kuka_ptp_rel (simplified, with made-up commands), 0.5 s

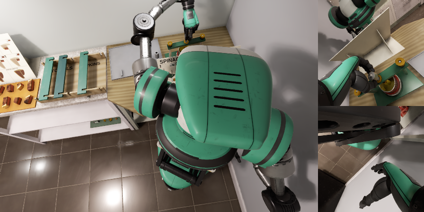R joints -39 37 -23 140 5 -112 3, 36 -255 785, -67 -58 -46, 40 23 -89, 96, tips 15 -12 123, 21 106 124, 4 106 125, -13 107 122, -28 104 102. L joints 106 36 -106 55 135 -109 -121, 509 244 1060, 0 -1 -100, 80 60 -1, 24, tips 15 -26 124, 23 -66 125, 7 -66 126, -10 -43 56, -22 -42 51. Torso joints 294. Base. Camera -212 14 1778, 33 24 -91, 43 -90 -8

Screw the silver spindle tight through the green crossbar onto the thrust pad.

R: PTP_REL {A1 -0.05, A2 0.05, A3 0.05, A4 0.08, A5 0.04, A6 0.01, A7 0.01}
L: PTP_REL {A1 3.95, A2 15.47, A3 -1.55, A4 18.79, A5 2.63, A6 25.16, A7 35.05}
L: GRIP(39.5)
L: SET_thumb({thumb_x 0.1, thumb_y 7.2, thumb_z 0.3})
L: SET_index({index_x 0.3, index_y -6.6, index_z 0.1})
L: SET_middle({middle_x 0.0, middle_y -7.8, middle_z 0.2})
L: SET_ring({ring_x 0.1, ring_y 1.9, ring_z 4.3})
L: SET_little({little_x -0.6, little_y 0.8, little_z 3.3})
